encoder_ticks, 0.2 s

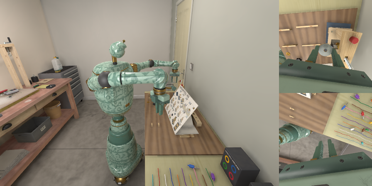R joints 118 26 -112 61 -102 110 -71, 586 -231 353, 0 0 -100, 91 -41 0, 17. L joints 98 88 -96 73 -122 106 -125, 361 657 220, 1 -1 -100, 97 25 0, 42. Torso joints 381. Base. Camera 858 -812 765, -52 75 -41, 83 55 -5
3396,2346,770,2740,889,3302,1243,17,3168,3052,957,2873,659,3252,630,42,381,0,0,2048

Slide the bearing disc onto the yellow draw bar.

3388,2347,771,2741,889,3295,1247,17,3231,2981,977,2788,571,3374,792,32,386,0,0,2048
